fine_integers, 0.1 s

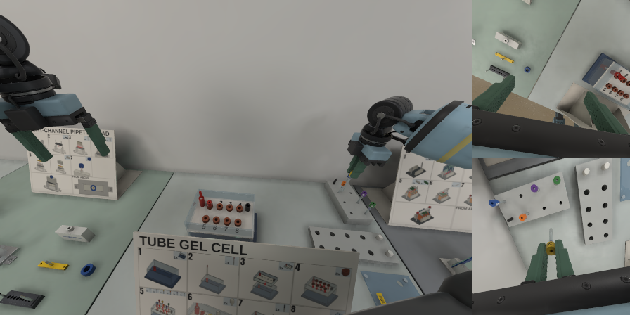R 476 -467 1049, 0 -1 -100, -96 28 0, 14. L 504 298 1201, 0 0 -100, 0 -100 0, 110. Base. Camera 155 -15 1406, 79 -13 -60, -17 -99 0
47646,-46704,104886,18819,-25105,114,1366,50423,29796,120090,31405,8,43,11000,0,0,0

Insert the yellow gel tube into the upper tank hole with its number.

47806,-40606,105834,18819,-25095,55,0,50438,29824,120057,31401,9,40,11000,-11,15,1
